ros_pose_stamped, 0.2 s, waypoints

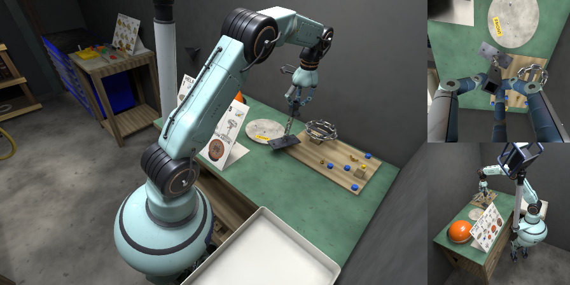R 408 413 263, 0 0 -100, 91 43 0, 14, tips 0 -31 145, 8 5 141, -1 4 144. Base. Camera 144 -386 738, -7 75 -66, 100 9 -1
pose: {position: {x: 0.4076, y: 0.4133, z: 0.2627}, orientation: {x: -0.536, y: -0.844, z: 0.000, w: 0.002}}
gripper: {position: 0.0143}
thumb: {thumb_x: 0.0000, thumb_y: -0.0313, thumb_z: 0.1453}
index: {index_x: 0.0084, index_y: 0.0049, index_z: 0.1413}
middle: {middle_x: -0.0014, middle_y: 0.0041, middle_z: 0.1444}
base: {forward: 0.0000, left: 0.0000, turn_left: 0.000}

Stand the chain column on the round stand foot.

pose: {position: {x: 0.3971, y: 0.4178, z: 0.2666}, orientation: {x: -0.464, y: -0.886, z: 0.004, w: 0.004}}
gripper: {position: 0.0145}
thumb: {thumb_x: 0.0000, thumb_y: -0.0013, thumb_z: 0.1303}
index: {index_x: -0.0135, index_y: -0.0077, index_z: 0.1239}
middle: {middle_x: 0.0196, middle_y: -0.0199, middle_z: 0.1204}
base: {forward: 0.0001, left: 0.0000, turn_left: -0.001}
